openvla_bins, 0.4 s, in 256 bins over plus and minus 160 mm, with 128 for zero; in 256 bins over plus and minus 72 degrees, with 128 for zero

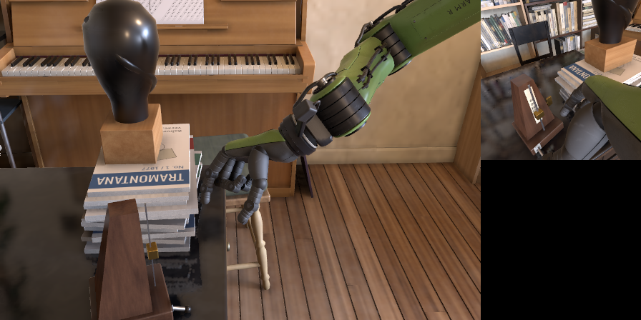R -24 67 698, -40 92 -3, -75 -31 58, 41, tips 15 8 125, 16 84 126, 7 44 74, -10 40 66. Camera 599, 0 -86 -51

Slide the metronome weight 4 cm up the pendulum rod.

95 134 143 117 169 140 68 128 139 127 128 117 127 128 128 127 128 129 127
